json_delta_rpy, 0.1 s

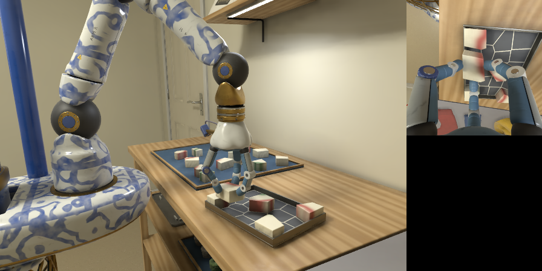R 358 -233 73, -1 1 -100, 96 -28 -1, 39, tips 0 -30 147, 23 13 147, -23 12 146. Base. Camera 61 -760 310, 40 90 -19, 91 -41 -4

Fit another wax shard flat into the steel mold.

{"arm": {"position": {"x": 0.0, "y": 0.2, "z": -3.1}, "grip": 0.17, "middle": {"middle_x": -0.9, "middle_y": 0.6, "middle_z": 0.5}}}
